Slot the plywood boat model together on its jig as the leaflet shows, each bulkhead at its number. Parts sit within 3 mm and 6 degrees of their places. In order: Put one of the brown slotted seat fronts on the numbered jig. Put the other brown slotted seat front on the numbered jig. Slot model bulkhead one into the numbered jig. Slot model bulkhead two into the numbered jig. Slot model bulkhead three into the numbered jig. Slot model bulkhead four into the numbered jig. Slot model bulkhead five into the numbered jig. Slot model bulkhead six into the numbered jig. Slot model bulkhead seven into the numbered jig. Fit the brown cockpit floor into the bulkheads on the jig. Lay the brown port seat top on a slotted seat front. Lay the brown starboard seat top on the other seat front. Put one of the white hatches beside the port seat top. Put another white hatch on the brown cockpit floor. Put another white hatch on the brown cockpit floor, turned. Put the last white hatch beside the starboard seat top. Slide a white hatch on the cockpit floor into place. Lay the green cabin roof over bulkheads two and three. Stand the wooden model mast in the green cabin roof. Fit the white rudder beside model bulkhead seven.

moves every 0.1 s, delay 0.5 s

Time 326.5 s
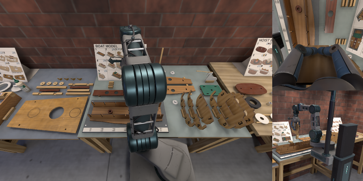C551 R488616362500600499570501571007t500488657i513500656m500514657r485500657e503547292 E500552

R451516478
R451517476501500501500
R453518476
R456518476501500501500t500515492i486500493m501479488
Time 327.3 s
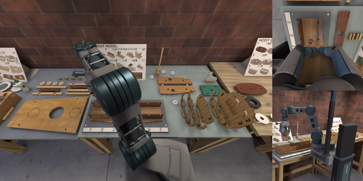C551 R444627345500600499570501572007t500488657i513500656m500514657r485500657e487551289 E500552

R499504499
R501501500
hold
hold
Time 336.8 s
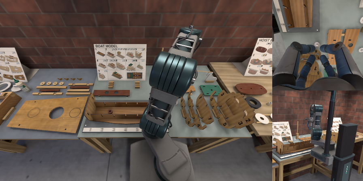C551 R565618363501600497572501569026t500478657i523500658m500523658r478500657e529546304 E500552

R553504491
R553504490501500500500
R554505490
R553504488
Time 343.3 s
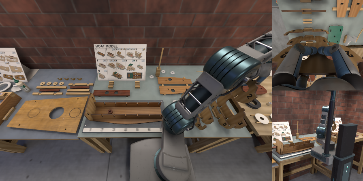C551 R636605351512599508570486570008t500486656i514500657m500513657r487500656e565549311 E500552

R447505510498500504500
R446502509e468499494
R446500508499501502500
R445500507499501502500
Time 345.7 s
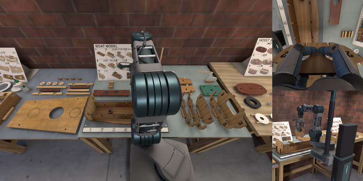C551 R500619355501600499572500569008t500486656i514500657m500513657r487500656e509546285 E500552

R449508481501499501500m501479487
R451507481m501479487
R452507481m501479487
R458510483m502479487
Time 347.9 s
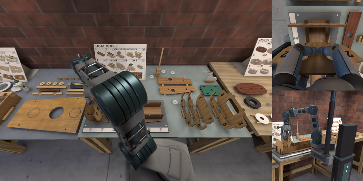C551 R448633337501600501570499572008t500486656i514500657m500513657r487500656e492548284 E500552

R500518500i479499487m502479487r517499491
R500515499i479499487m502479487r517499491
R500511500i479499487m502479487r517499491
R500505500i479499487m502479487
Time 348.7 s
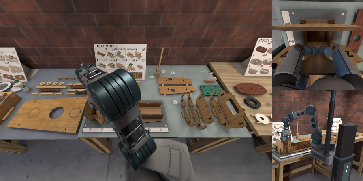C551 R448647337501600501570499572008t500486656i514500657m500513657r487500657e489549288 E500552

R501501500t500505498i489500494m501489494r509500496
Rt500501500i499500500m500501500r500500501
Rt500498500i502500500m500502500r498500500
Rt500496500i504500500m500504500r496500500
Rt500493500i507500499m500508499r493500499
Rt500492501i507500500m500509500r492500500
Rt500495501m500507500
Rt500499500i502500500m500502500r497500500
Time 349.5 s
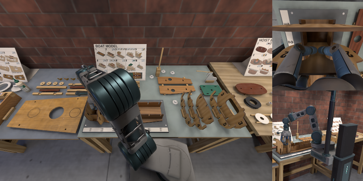C551 R448648337501600501570499572011t500485657i515500658m500515658r486500658e489549288 E500552

R500489500t500501500
R500471500m500499500
R500457500
R500452500e507497488
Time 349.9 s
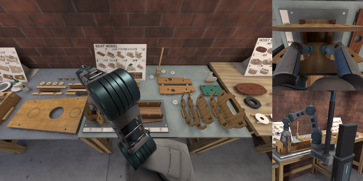C551 R448648337501600501570499572027t500477657i522500657m500523657r478500657e489549288 E500552

R511458503
R530468507499500499500
R546479512
R553487515499499499500
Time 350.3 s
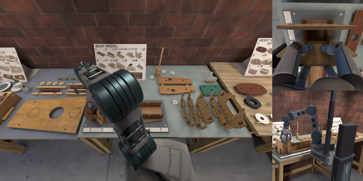C551 R448638337500600502570499572026t500477657i523500657m500523657r477500657e492548285 E500552

R554492515499499499500
R555495515498500499500
R555497516
R555497516499501499500
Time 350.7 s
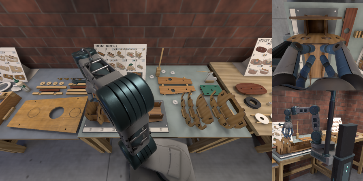C551 R458624340501600501570499572026t500477657i523500657m500523657r477500657e498546281 E500552

R555497514499501499500
R556498513
R556499512
R555499511499501500500
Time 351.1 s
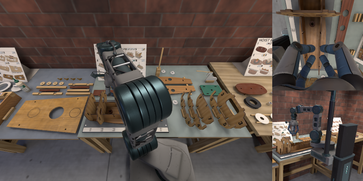C551 R481621346501600500569500572026t500477657i523500657m500523657r477500657e506546280 E500552

R556499510
R556499509
R556500507500501500500e507500513
R556500505
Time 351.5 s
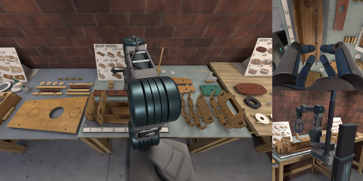C551 R504620352501600499570500572026t500477657i523500657m500523657r477500657e511546281 E500552

R556500504
R557500504500501499500
R557501503
R556502501500501500500
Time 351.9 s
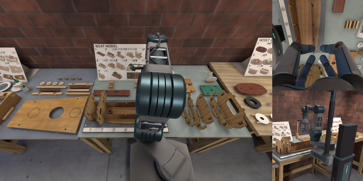C551 R527620356500600498571501571026t500477657i523500657m500523657r477500657e514546287 E500552

R556502499
R557502498
R556502497
R556502496
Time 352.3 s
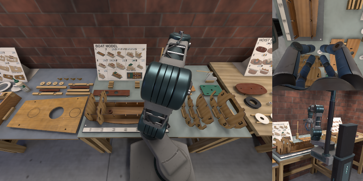C551 R551620358500600498571501570026t500477657i523500657m500523657r477500657e521546294 E500552

R556502495500501500500
R556503494
R556503492
R556504491
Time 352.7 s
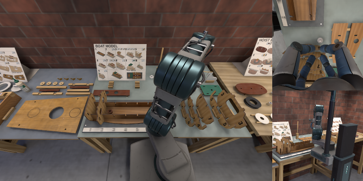C551 R575621357499600498571502570026t500477657i523500657m500523657r477500657e531546302 E500552

R555504490501499499500
R555504489
R555504487
R555505487
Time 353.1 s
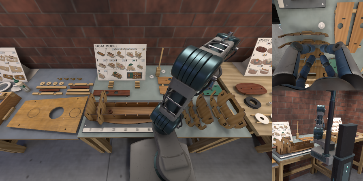C551 R598622354498600498572503569026t500477657i523500657m500523657r477500657e545547309 E500552

R555506486501499499500
R554506485
R553506483501499499500
R553506483501499499500
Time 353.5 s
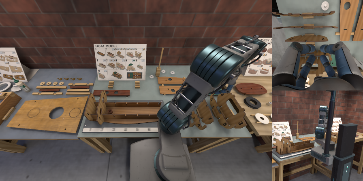C551 R622624350499600499571502570026t500477657i523500657m500523657r477500657e562549313 E500552

R542505486
R523503492
R507500498
hold
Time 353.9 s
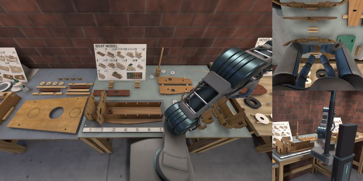C551 R645626344499600499570501571026t500477657i523500657m500523657r477500657e580553314 E500552

hold
hold
hold
hold
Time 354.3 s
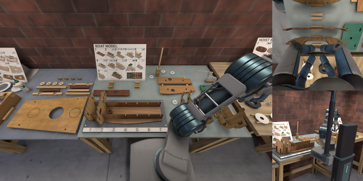C551 R656627340499600500570501572026t500477657i523500657m500523657r477500657e590556313 E500552

hold
R499515497e498503503
R499529494
R499537495
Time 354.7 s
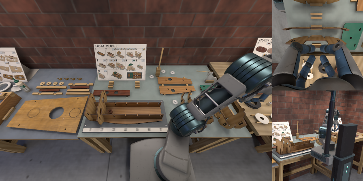C551 R656627340500600500570500572026t500477657i523500657m500523657r477500657e590556313 E500552

R500537498
R500537499
R500536500
R500536500
R499534500
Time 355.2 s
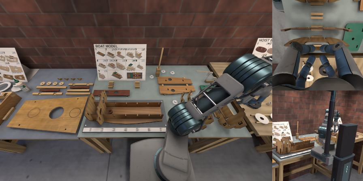C551 R656635338500600500570500571026t500477657i523500657m500523657r477500657e590557314 E500552

R499523500
R500510500
hold
hold
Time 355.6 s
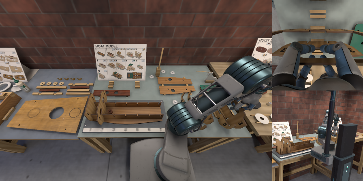C551 R656651338500600500570500571026t500477657i523500657m500523657r477500657e594561316 E500552

hold
Rt500504500i496500500m500495500r504500500
hold
Rt500505500m500495500
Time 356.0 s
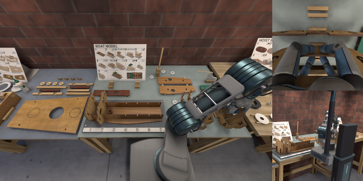C551 R656659338500600500570500572026t500477657i523500657m500523657r477500657e595563316 E500552

Rt500505500i496500500m500495500r504500500
Rt500505500i496500500m500495500r504500500
Rt500505500m500495500
Rt500499500i496500501m500500499r504500501
Ri496500500m500501499r499500500
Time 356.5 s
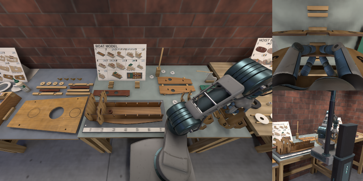C551 R656659338500600500570500571018t500481657i519500657m500518657r481500657e595562316 E500552

Rt500505498i496500498m500493497r504500498
Rt500511495i489500493m500484493r512500493
Rt500515492i481500488m500477488r520500488
Rt500514492i481500488m500478487r520500488
R500494500t500513493r519500489
R500483500
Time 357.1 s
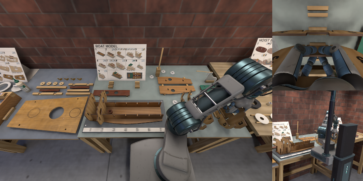C551 R656659338500600500570500571015t500483658i515500658m500517658r483500658e595562316 E500552

R498474500
R496471501
R491468502
R483465504501501499500
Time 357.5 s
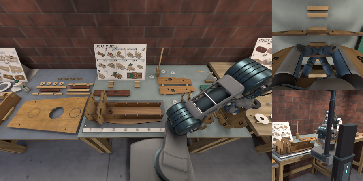C551 R656659338500600500570500571008t500487656i514500656m500514657r486500656e595562316 E500552

R473463506
R465463508
R459467511
R454473512
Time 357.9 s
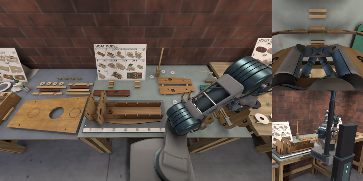C551 R655649339500600500570500571008t500487656i514500656m500514657r486500656e590558315 E500552

R450479514
R448485514500501501500
R447489514499501502500
R446492514i483500490m501478487r518500490
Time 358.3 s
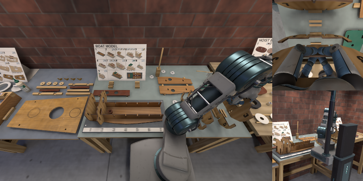C551 R643633341502600501571498571008t500487656i514500656m500514657r486500656e575552313 E500552

R446494514
R446495513
R445496511499500502500
R445496509
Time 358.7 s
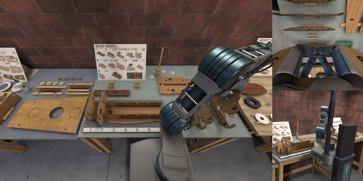C551 R622625347501600501571498570008t500487656i514500656m500514657r486500656e558548311 E500552

R445496508
R445496507
R445497505
R445498504e470501484
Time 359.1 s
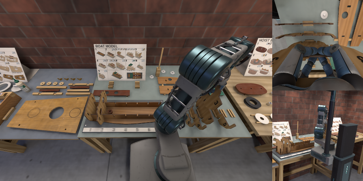C551 R600623352500600500571499570008t500487656i514500656m500514657r486500656e542546307 E500552

R444499502
R443500501500500500500
R444501499
R445502498m501477486
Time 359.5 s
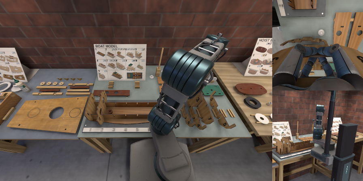C551 R576622355499600500571501570008t500487656i514500656m500514657r486500656e529546300 E500552

R445503497
R445503496
R445505494500499500500
R445505493
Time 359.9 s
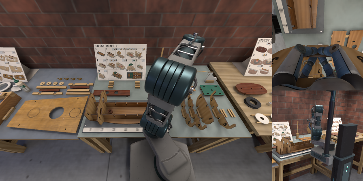C551 R553621356500600500571500570008t500487656i514500656m500514657r486500656e519546292 E500552

R445506491500499501500i484500491m501477486
R446507490
R447508489500499501500
R447508487
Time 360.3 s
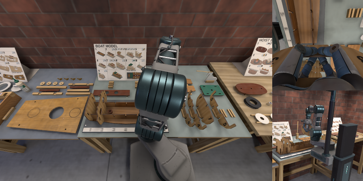C551 R529623354500600500571500570007t500487656i514500656m500513657r486500656e513546284 E500552

R447508485m501477486r517500490
R447508484500499501500m501477486
R449509483m501477485
R451509482m501477485
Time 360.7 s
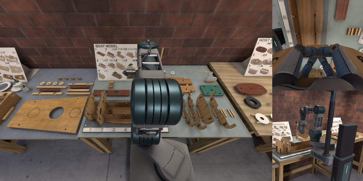C551 R506626351500600500571500571007t500487656i514500656m500513657r486500656e510546280 E500552

R458511484m501477485
R466515487501499501500m501477486
R479515492m502477486
R491510496m502477485
